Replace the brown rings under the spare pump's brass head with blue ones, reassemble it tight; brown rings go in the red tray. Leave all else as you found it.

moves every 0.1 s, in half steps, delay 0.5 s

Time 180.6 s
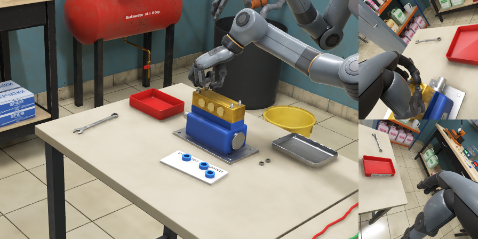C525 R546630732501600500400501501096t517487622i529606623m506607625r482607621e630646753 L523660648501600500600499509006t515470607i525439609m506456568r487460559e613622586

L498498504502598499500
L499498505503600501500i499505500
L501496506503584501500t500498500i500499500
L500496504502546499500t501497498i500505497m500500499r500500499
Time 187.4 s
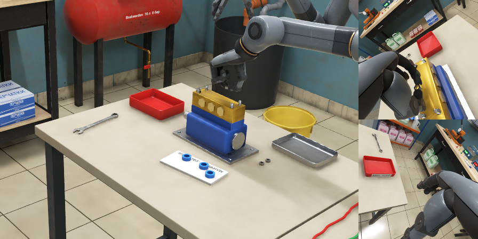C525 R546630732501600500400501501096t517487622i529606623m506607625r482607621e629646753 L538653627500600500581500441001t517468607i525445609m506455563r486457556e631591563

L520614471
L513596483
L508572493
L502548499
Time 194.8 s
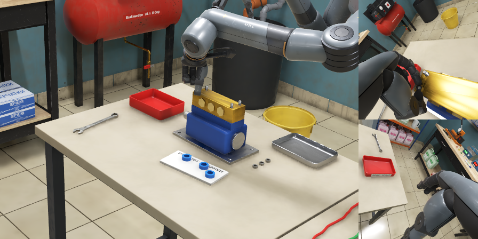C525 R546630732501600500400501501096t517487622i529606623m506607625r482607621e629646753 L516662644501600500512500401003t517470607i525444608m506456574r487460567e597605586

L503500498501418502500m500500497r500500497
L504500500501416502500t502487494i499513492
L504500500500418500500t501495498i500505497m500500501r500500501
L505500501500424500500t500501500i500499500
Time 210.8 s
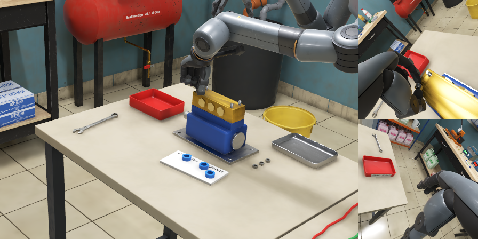C525 R546630732500600500400500501096t517487622i529606623m506607625r482607621e630646753 L516661642499600499527499404002t517467608i525440609m506457574r487460567e602603580

L501502495498402501500t502491497i499508497m500500497r500500497
L504502495500402500500t503489495i499511495m500500497r500500497e561514458
L503502498502404499500t504487494i499513493m500500497e557534478
L503502498500404500500t504485492i499514491m500500497r500500497
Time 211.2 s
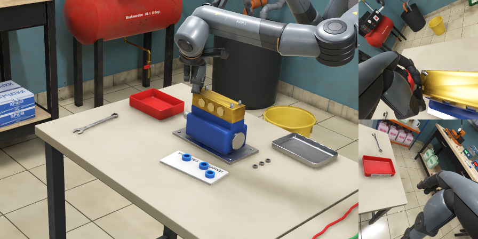C525 R546630732501600500400501501096t517487622i529606623m506607625r482607621e630646753 L516661643500600500491500400001t517467607i525443608m506457574r487460566e593603588

L506502499501400502500i499514491m500500497e537556511
L504502500501398502500t504486493i499513492
L505502501500398500500t502494497i500506497m500500501r500500501
L505502501498402501500t500501500i500499500
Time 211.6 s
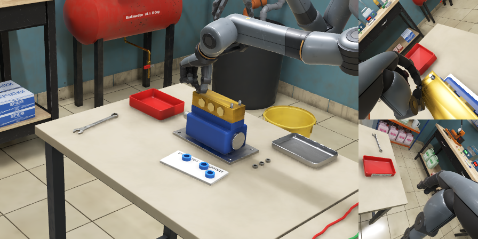C525 R547630732501600500400501501096t517487622i529606623m506607625r482607621e630646753 L516660642501600499561499421000t516466607i525443609m506456570r487459562e605604579

L504502502499432503500
L504502502501470502500t500502500i500498500
L501502502500492500500t500503500i500497500
Lt500505500i500494500m500500501r500500501
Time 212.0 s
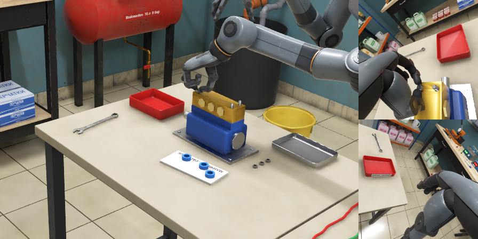C525 R546630732501600500400501501096t517487622i529606623m506607625r482607621e629646753 L517660642501600500596499473000t516466607i525443609m506456567r487460559e612615580

Lt501503500m500500503r500500503
Lm500500505r500500504
L500498500500502500500m500500505r500500504
L500500500500534500500r500500503
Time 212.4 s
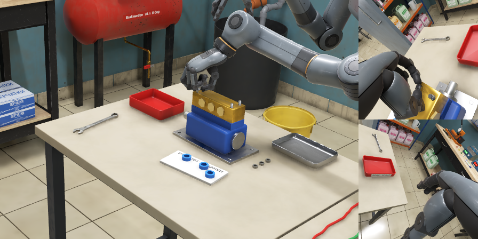C525 R546630732501600500400501501096t517487622i529606623m506607625r482607621e629646753 L518661642500600501597500522002t516468607i525442609m506456568r487459561e611623588

L497500499500574500500
L497500499500596500500r500500501
L498498501502602499500m500500501
L499498503503600501500
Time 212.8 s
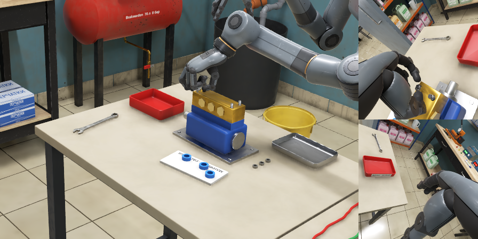C525 R546630732501600500400501501096t517487622i529606623m506607625r482607621e629646753 L517661642500600500597500522008t517471607i525436609m506457572r487460564e611623589

L497498502503598501500i500501500
L497500502502596499500t501496500i500505500
L498496504503598501500
L500496504503600501500i499505500
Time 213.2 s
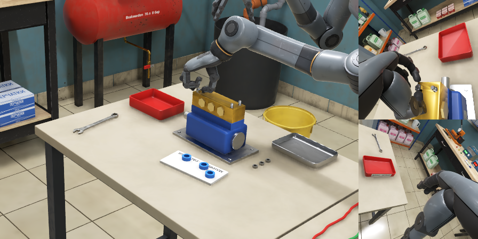C525 R547630732501600500400501501096t517487622i529606623m506607625r482607621e629646753 L517661642501600499595499469008t517471607i525436609m506457574r487460566e612617582

L500496504502602499500t500498500i500500501
L500498504502578499500i500499500
L499498503502536499500t500497500i500500499
L502500499499482498500t500498499i499505498m500500499
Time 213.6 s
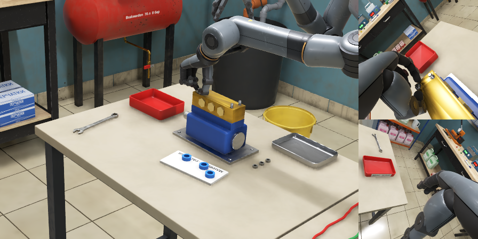C525 R546630732500600500400500501096t517487622i529606623m506607625r482607621e629646753 L516661642500600499550499414005t517469607i525439609m506457575r487460566e606606578

L502500496497432499500m500500498r500500499
L502500496500406500500t501498498i500506498m500500497r500500498
L502500496500402500500t501496498r500500497
L503502498500404500500t502495498i500506497m500500497e559520469
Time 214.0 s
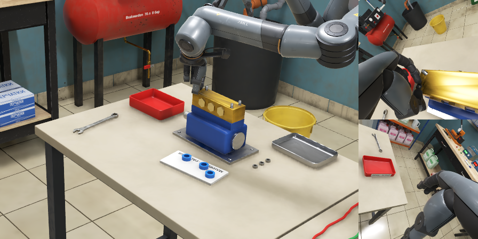C525 R546630732501600500400501501096t517487622i529606623m506607625r482607621e629646753 L516661643500600500491500400002t517467607i525440609m506457575r487460566e594604588

L503502498501404502500i500507497r500500498e554542489
L502502499501400502500t502494498
L503502498498398501500m500500499r500499498
L504502500498398501500t501497499i500504498r500500499
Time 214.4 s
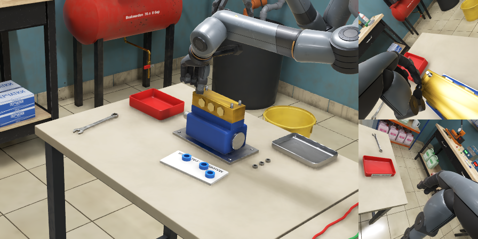C525 R547630732501600500400501501096t517487622i529606623m506607625r482607621e629646753 L516661643501600499540499408001t517467607i525442609m506456573r487460565e601604582

L503502501501398502500t500500499i500500499m500500501r500500501
L503502501501418502500t500501500i500499500m500500501
L503502501498456501500t500502500i500498500
L500500500498504501500t500503500i500497500
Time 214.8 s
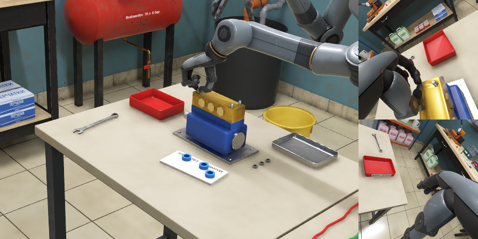C525 R547630732501600500400501501096t517487622i529606623m506607625r482607621e630646753 L517660642501600500590499457000t517466607i525443609m506456570r487460563e611611579

L497500499500556500500t500504500i500497500
L497500499500588500500i500495500
L498498501501600502500m500500502r500500502
L497498502503602501500t501501501m500500503
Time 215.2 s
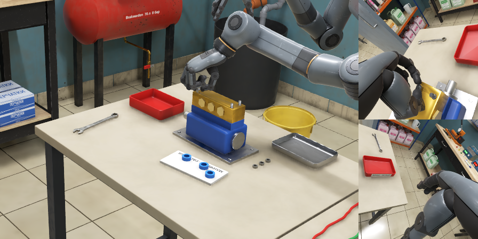C525 R546630732501600500400501501096t517487622i529606623m506607625r482607621e629646753 L517661642500600501598499519001t516467606i525442609m506456571r487459563e612623588

L498498504502598499500m500500503r500500503
L497498502502596499500t501497501i500505500m500500502
L497498502503600501500t500496500
L499496505503602501500t500496500
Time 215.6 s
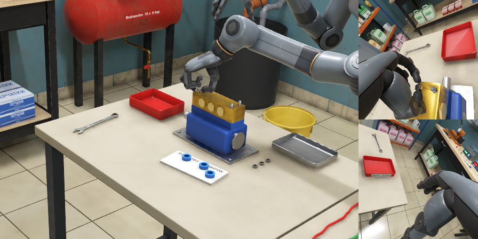C525 R546630732501600500400501501096t517487622i529606623m506607625r482607621e630646753 L517661642501600499599499485006t516470606i525439609m506456571r487459563e613618583

L501496506503602501500t500497500i500502500
L500496504502586499500i500499500
L499496503502550499500t501497498i500505497r500500499
L501498502500500500500t502491495i499512493m500500497r500500497
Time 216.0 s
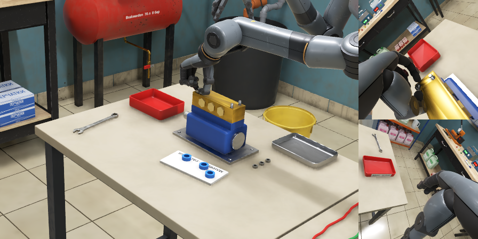C525 R546630732500600500400500501096t517487622i529606623m506607625r482607621e630646753 L516661642501600499556498417006t517470607i525438609m506457574r487459566e607606578

L502500499499446498500t502490494i499512493
L502500496499412498500t502489495i499511495m500500497r500500497
L501500495500402500500t502488495m500500497r500500497
L502502496500402500500t503486493i499513493m500500497e560518464
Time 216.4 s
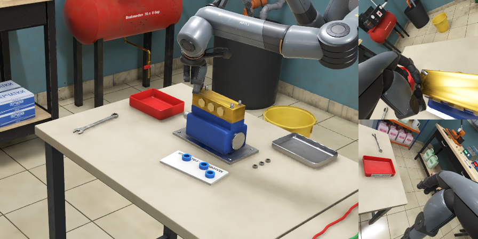C525 R546630732501600500400501501096t517487622i529606623m506607625r482607621e630646753 L516661643500600500492500400002t517467608i525440609m506457574r487459567e595604588

L503502498500400500500t504485492i499514492m500500497r500500497e556542485
L503502498500400500500t504483491i499516491m500500497r500500497
L503502498501398502500t505483491m500500497e533560520
L504502500499398503500t503488494i499511494m500500499
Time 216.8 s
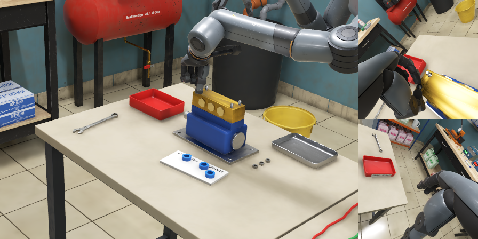C525 R546630732501600500400501501096t517487622i529606623m506607625r482607621e630646753 L516661643500600499526499403001t516467607i525442608m506457572r487459564e600604583

L504502500498398501500t501497499i500502499m500500501r500500501
L504502500500410500500t501501500i500499500m500500502r500500502
L503500501500446500500t501502500i500498500
L501500502500480500500t501503500i500497500
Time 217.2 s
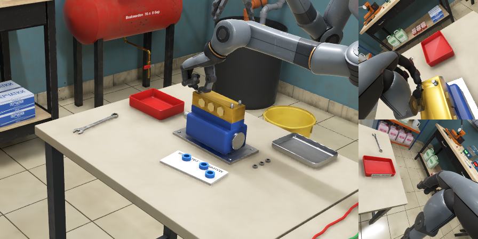C525 R546630732501600500400501501096t517487622i529606623m506607625r482607621e629646753 L517660642501600500588499453001t515467608i525443609m506456567r487459559e611611579

Lt500504500i500497500
Lt500504500i500496500m500500501
Lt501502500m500500504r500500503
L500500500t502501500i500497500m500500505r500500504
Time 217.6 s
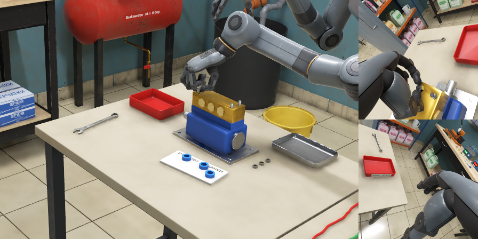C525 R546630732501600500400501501096t517487622i529606623m506607625r482607621e629646753 L517660642500600501598499519001t515467608i525442609m506456568r487459560e612623588

L500500500498512501500r500500505
L500500500500550500500t501500500m500500503
L498500501502586499500
L497500499500600500500
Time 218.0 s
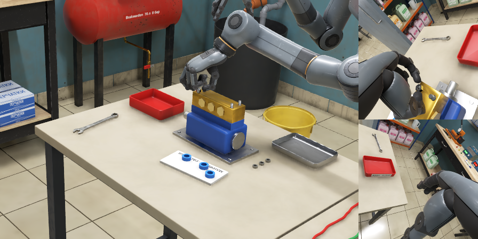C525 R546630732501600500400501501096t517487622i529606623m506607625r482607621e629646753 L517661642500600501597499523007t515471607i525438609m506456569r487459561e611625590

L498498501501600502500
L498498504503598501500
L498500504502598499500t501497500i500503500
L497498502502598499500t500495500i499505500
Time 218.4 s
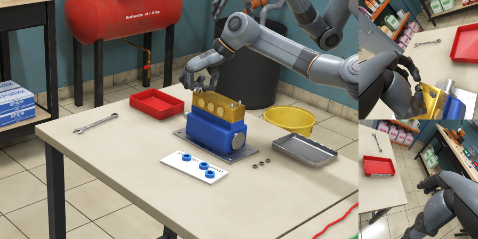C525 R546630732501600500400501501096t517487622i529606623m506607625r482607621e629646753 L517661642501600500600499498009t517472608i526436609m506457574r487459566e612623587

L499496503503600501500
L500496504504602500500i500505500
L501498506503594498500t500498500i500499500
L500498504502558499500i500499500
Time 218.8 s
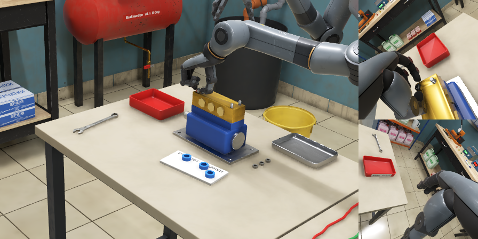C525 R546630732500600500400500501096t517487622i529606623m506607625r482607621e629646753 L517661642500600499572499431009t517471608i526436609m506457574r487459566e610610578

L501498502500512500500t500502500i500501500
L502500499499458498500t501498498i500506498m500500499r500500499
L502500496499416498500m500500498r500500498
L502500496500402500500
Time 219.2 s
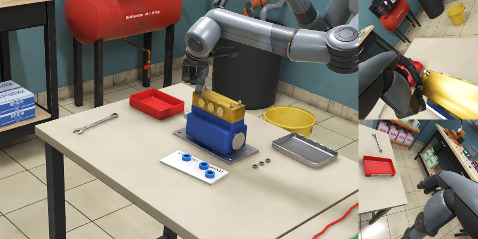C525 R546630732500600500400500501096t517487622i529606623m506607625r482607621e629646753 L516661643500600500507500400002t517467608i525441609m506457574r487459566e599605584

L502500496500402500500t501497499i500505498m500500498r500500498
L503500498500402500500t501496499m500500498e557536482
L503500498500400500500t501495499i500506497r500500498
L504500500501398502500t501494498i500507496m500500498e537562519
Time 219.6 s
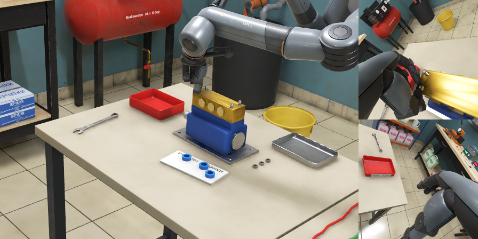C525 R546630732501600500400501501096t517487622i529606623m506607625r482607621e629646753 L516661643501600499513499401001t517467607i525442609m506457574r487459566e596605587

L504500500499398503500t501496498i500506497m500500499
L503500501498398501500t500499499i500502499m500500501r500500501
L503500501498402501500t500501500i500499500m500500501
L503500501499436503500t500502500i500498500
